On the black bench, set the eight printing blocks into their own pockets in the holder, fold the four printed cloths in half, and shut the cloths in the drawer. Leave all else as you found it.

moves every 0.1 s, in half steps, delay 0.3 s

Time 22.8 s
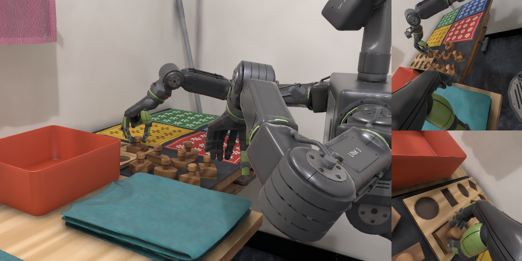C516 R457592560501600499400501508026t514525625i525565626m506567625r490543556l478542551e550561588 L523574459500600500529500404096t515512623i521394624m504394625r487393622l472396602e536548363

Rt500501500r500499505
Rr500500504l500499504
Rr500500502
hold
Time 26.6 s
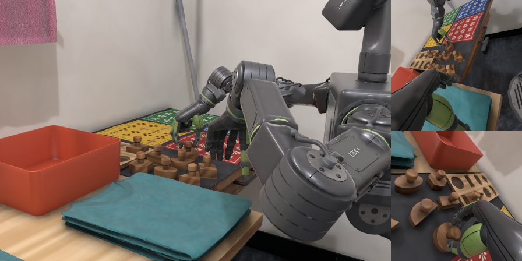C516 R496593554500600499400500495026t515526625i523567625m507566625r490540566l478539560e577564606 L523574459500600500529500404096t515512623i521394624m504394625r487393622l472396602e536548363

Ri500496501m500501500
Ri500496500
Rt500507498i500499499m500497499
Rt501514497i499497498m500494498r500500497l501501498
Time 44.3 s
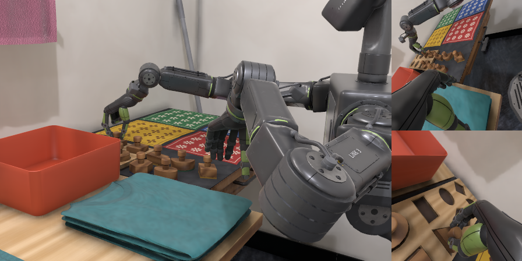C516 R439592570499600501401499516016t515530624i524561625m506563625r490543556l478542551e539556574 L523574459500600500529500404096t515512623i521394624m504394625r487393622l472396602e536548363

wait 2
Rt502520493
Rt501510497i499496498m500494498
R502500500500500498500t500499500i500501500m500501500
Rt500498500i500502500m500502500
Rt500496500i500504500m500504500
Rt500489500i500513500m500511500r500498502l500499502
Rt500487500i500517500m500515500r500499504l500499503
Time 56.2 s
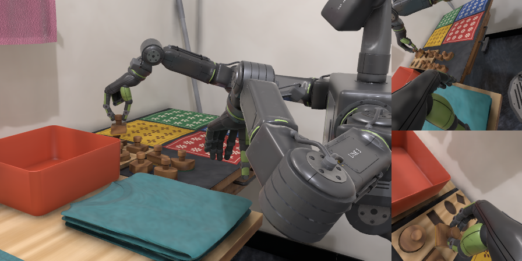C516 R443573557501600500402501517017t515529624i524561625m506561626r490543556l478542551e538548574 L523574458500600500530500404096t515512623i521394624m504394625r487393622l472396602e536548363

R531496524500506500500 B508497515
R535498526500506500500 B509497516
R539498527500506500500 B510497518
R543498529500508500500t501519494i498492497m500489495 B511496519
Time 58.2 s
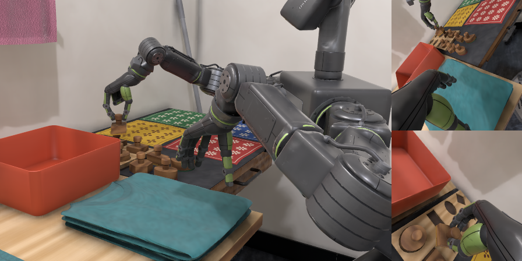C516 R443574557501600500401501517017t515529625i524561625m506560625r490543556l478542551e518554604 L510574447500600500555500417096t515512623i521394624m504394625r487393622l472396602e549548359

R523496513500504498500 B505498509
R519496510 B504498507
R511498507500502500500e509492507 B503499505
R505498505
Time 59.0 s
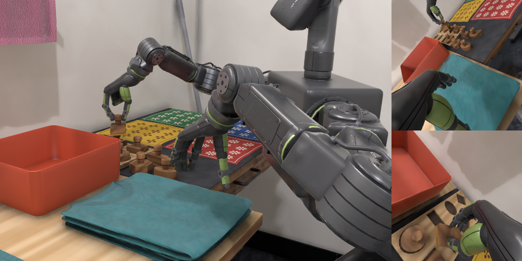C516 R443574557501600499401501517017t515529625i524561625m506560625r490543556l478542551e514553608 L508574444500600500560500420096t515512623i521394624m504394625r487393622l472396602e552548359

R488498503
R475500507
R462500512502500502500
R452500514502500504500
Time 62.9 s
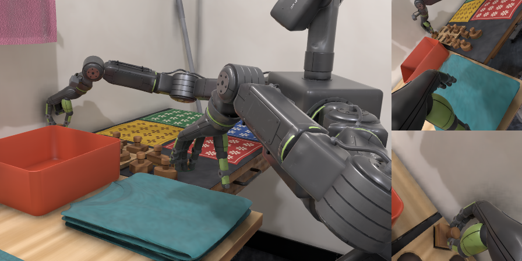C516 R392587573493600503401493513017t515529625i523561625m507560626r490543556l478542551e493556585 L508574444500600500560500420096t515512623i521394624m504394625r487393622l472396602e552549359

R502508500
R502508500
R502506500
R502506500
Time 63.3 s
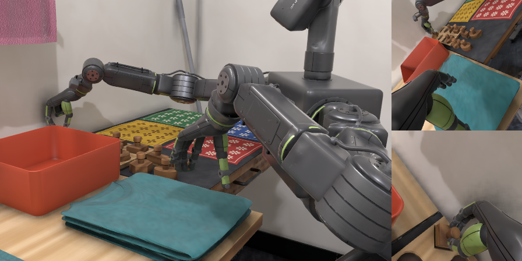C516 R392588573493600503401492513016t515529625i524561625m507560625r490543556l478542551e493557585 L508574444500600500560500420096t515512623i521394624m504394625r487393622l472396602e552549359

R502506500
R502506500
R502508498
R502508498
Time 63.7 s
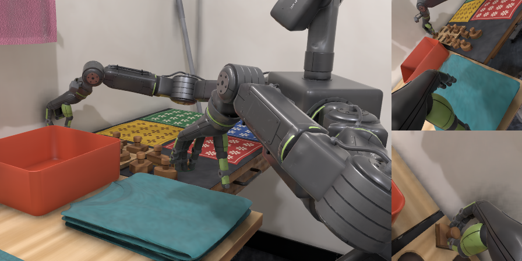C516 R392591573493600503401493513016t515529625i524561625m507560625r490543556l478542551e493558585 L508574444500600500560500420096t515512623i521394624m504394625r487393622l472396602e552549359

R502498500
R502496500
hold
hold
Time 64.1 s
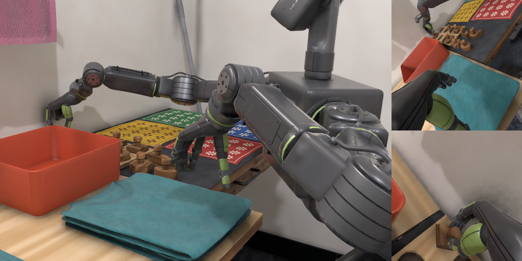C516 R392591573492600503401492513016t515529625i524561625m507561625r490543556l478542551e493558585 L508574444500600500560500420096t515512623i521394624m504394625r487393622l472396602e552549359

hold
hold
R502498500t501512497i498494498m499493497
Rt500501500i500499500m500499500
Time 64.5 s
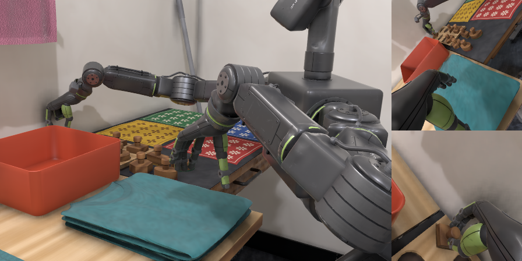C516 R392591573493600503401493513016t515529625i524561625m507561625r490543556l478542551e493558585 L508574444500600500560500420096t515512623i521394624m504394625r487393622l472396602e552549359

Rt500498500i500502500m500502500
Rt500496500i500504500m501504500
Rt500493499i500509499m500509499r500499502l500499501
Ri500509500m500509500r500497503l500499504
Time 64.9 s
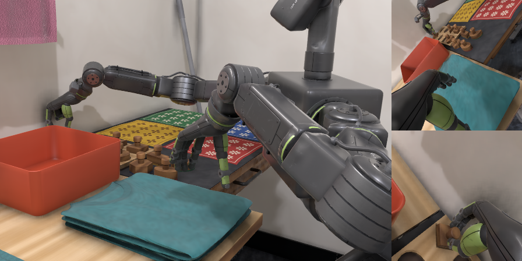C516 R392591573493600503401493513019t515528625i524561626m506562626r490543556l478542551e493558585 L508574444500600500560500420096t515512623i521394624m504394625r487393622l472396602e552549359

Rt500498500i500505500m500505500r500498506l500499503
Rm500501500r500500505l501499505
Rr500500503
Rt500501500r500500502l500500503
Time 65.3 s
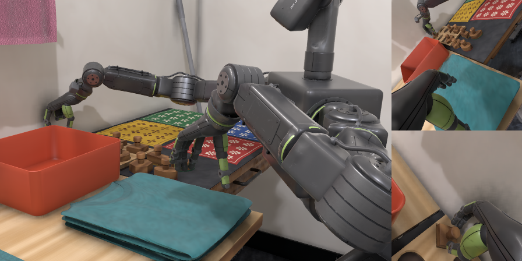C516 R392591573493600503401493513034t515522624i524571625m507571625r490541558l478541553e493558585 L508574444500600500560500420096t515512623i521394624m504394625r487393622l472396602e552549359

Rr500500502l500500502
Rr500500502l501499502
R502496498r500500502l501500501
R502492498l501500501
R502486500r500499501
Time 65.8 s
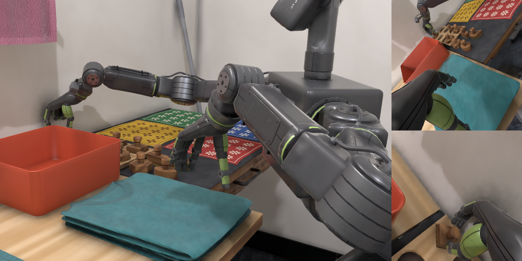C516 R392591573493600503401493513033t515523625i524571625m507571625r490541564l478540558e493558585 L508574444500600500560500420096t515512623i521394624m504394625r487393622l472396602e552549359

R502480500
R502474498
R504470498
R506470497
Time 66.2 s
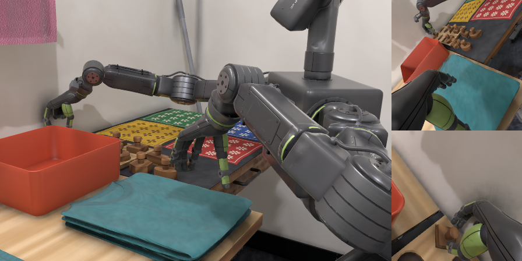C516 R392589573493600503401492513033t515523625i524571625m507571625r490540566l479539559e493558585 L508574444500600500560500420096t515512623i521394624m504394625r487393622l472396602e552549359

R511470495
R513472493
R517478492
R515486492
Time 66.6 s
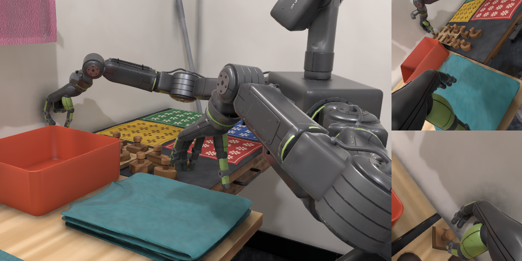C516 R393584572493600503401493513033t515523625i524571625m507571625r490540566l479539560e493555585 L508574444500600500560500420096t515512623i521394624m504394625r487393622l472396602e552549359

hold
hold
R502498500
hold
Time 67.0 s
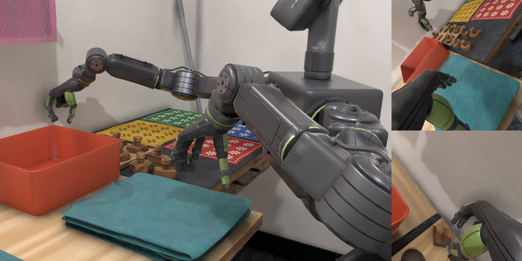C516 R396580571493600503401492513033t515523625i524571625m507571625r490540566l479539560e494554587 L508574444500600500560500420096t515512623i521394624m504394625r487393622l472396602e552549359

R508496497500496500500t500493500i499507500m500507500
R523496491500492500500
R540496485500486500500
R557496481500480498500
R567496476500476498500
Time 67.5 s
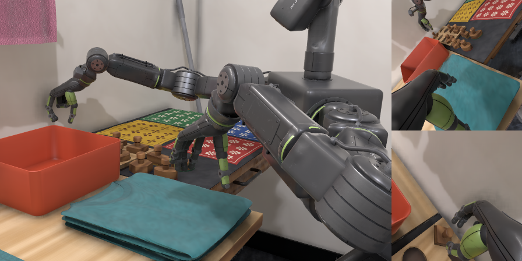C516 R397580570493600503401493511040t515519625i524575625m507575625r490540566l479539560e495554588 L508574444500600500560500420096t515512623i521394624m504394625r487393622l472396602e552549359

R572498472500474498500
R572496470500474498500e539498541
R574496471500472498500
R576496471500472498500
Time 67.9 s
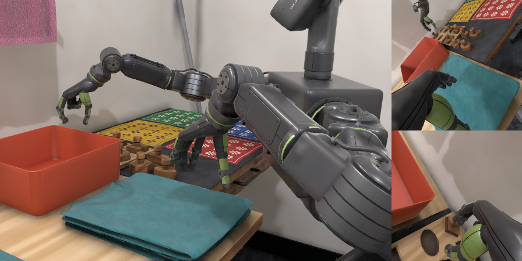C516 R409580566493600502400493496047t515516625i523578625m507578625r490540566l479539560e502557596 L508574444500600500560500420096t515512623i521394624m504394625r487393622l472396602e552549359

R576498469498472498500
R574496469498474496500
R574496471500474496500
R574498471500472498500
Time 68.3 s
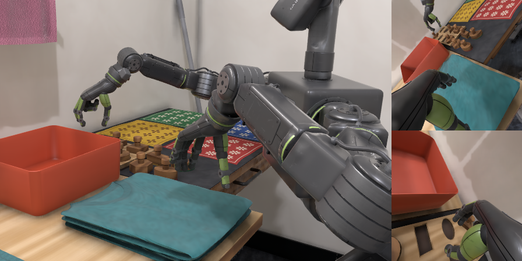C516 R426580559494600501403494475047t515516625i523578625m507578625r490540566l479539560e511557605 L508574444500600500560500420096t515512623i521394624m504394625r487393622l472396602e552549359

R574498471500472498500
R572498470500474498500
R572496470500474498500
R572496470498472496500
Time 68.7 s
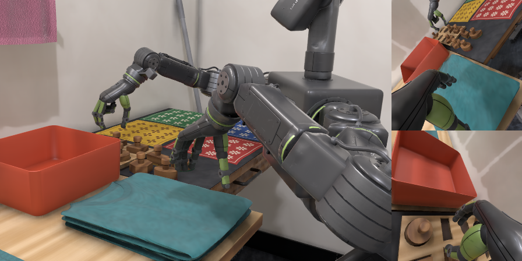C516 R442580553495600501410496456047t515516625i523578625m507578625r490540566l479539560e519557611 L508574444500600500560500420096t515512623i521394624m504394625r487393622l472396602e552549359

R572498470500472496500
R572498470500474498500
R572498470500474498500
R574498471500474496500
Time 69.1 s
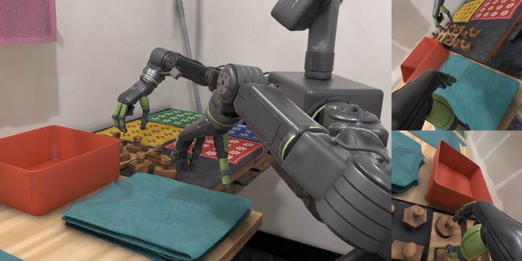C516 R458580547497600500421497439047t515516625i523578625m507578625r490540566l479539560e526556615 L508574444500600500560500420096t515512623i521394624m504394625r487393622l472396602e552549359

R572498470500474496500
R572498470498472498500
R572500472498472498500
R566506474500474498500
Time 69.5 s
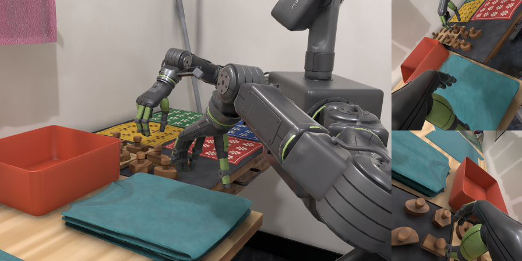C516 R474579540498600500435499424047t515516625i523578625m507578625r490540566l479539560e532554618 L508574444500600500560500420096t515512623i521394624m504394625r487393622l472396602e552549359

R553520478500480498500
R536536484500488498500
R519548492500494498500
R506550497
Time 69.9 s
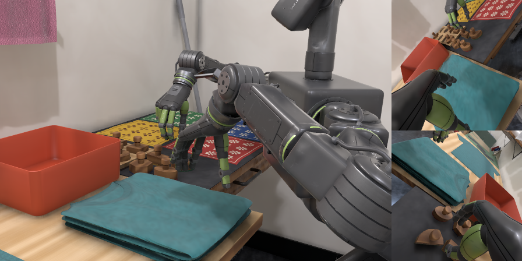C516 R489581534499600500451499413047t515516625i523578625m507578625r490540566l479539560e536553619 L508574444500600500560500420096t515512623i521394624m504394625r487393622l472396602e552549359

R500542500
R500526500
R500510500
hold
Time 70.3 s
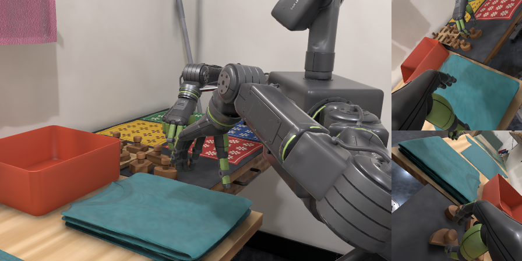C516 R493591533500600500455500411047t515516625i523578625m507578625r490540566l479539560e539554620 L508574444500600500560500420096t515512623i521394624m504394625r487393622l472396602e552549359

hold
hold
hold
R498500500
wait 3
Rt500507500i500495500m500495500
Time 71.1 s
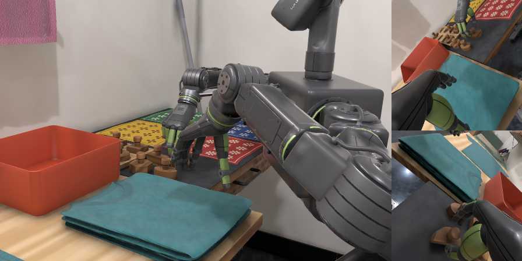C516 R493594533500600500455500411047t515516625i523578625m507578625r490540566l479539560e540554621 L508574444500600500560500420096t515512623i521394624m504394625r487393622l472396602e552549359

hold
Rt500506500i500495500m500495500
Rt500505500i500495500m500495500
Rt500504500i500495500m500495500
Rt500504500i500495500m500495500
Rt500505500i500495500m500495500
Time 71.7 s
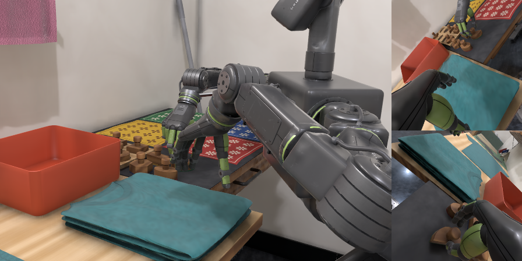C516 R493594533500600500455500411036t515522625i523573625m507573625r490540566l479539560e540554620 L508574444500600500560500420096t515512623i521394624m504394625r487393622l472396602e552549359

Rt500505500i500495500m500495500
Rt500505500i500495500m500495500
Rt500500499i500495500m500495500
Rt500504499i500499499m500498499
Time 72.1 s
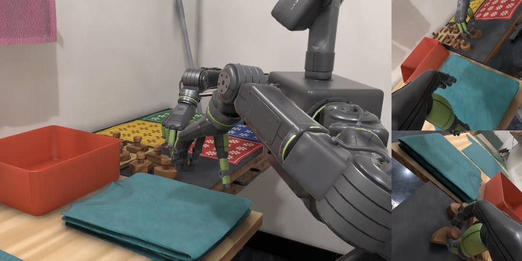C516 R493594533500600500455500411025t515527625i523567625m507567625r490540566l479539560e540554620 L508574444500600500560500420096t515512623i521394624m504394625r487393622l472396602e552549359

Rt501513496i500496498m499496497r500501498l500500499
Rt502522493i499493497m499493496r500500497l500500497
Rt502523492i499490497m499490496r500500497
Rt502521493r500500497l501500497
